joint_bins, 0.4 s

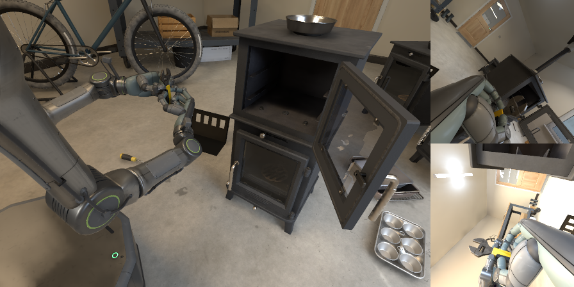R joints 8 -7 72 120 -56 -18, 580 3 586, -2 90 44, 100 -1 5, 4, tips 21 38 127, 23 68 130, 7 52 76, -12 49 68, -25 48 62. L joints 5 -8 95 74 -53 13, 581 -18 602, 0 -100 0, -100 0 0, 5, tips 19 -37 129, 22 -65 131, 7 -54 75, -12 -51 66, -26 -50 60. Torso joints 461. Camera 55 -580 921, 66 46 -59, 59 -81 3

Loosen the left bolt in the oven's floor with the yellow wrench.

128 128 128 128 128 128 0 127 123 131 127 132 132 128 129 127 128 130 127 128 129 127 128 128 128 128 128 128 15 125 145 136 124 109 142 128 128 128 128 128 128 128 128 128 128
